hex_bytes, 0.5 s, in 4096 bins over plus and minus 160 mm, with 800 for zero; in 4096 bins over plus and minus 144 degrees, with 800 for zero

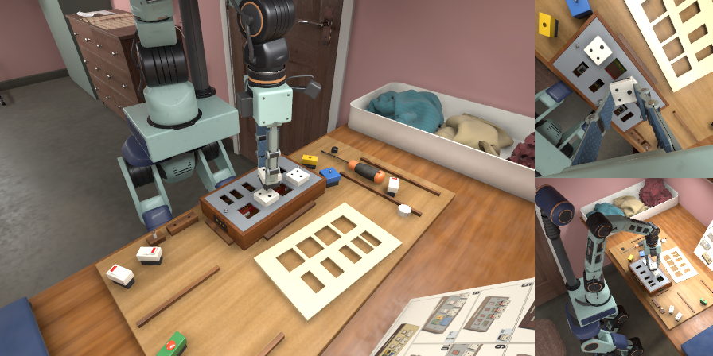R -4 359 498, -1 100 0, 32 0 -95, 38. Base. Camera 1278, -1 61 79, 100 1 0

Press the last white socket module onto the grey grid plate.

9897C892B7FA7FE6C0CA3800800800
